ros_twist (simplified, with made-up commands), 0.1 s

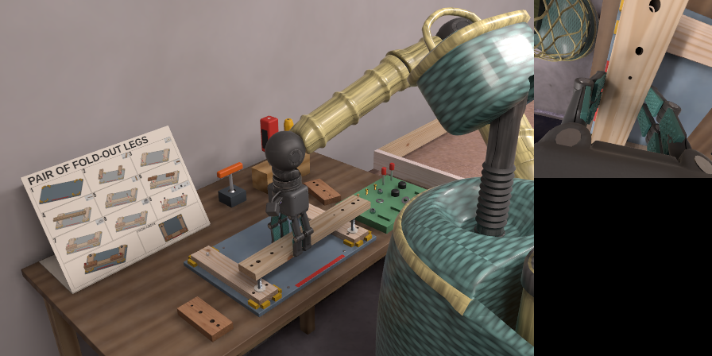R 540 44 112, 0 -3 -100, 98 21 0, 58. Camera -418 644 862, 77 -44 -46, -52 -85 -5

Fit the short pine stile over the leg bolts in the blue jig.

twist: {linear: {x: 0.002, y: 0.001, z: -0.019}, angular: {x: 0.00, y: 0.00, z: 0.00}}
gripper: {position: 0.040}
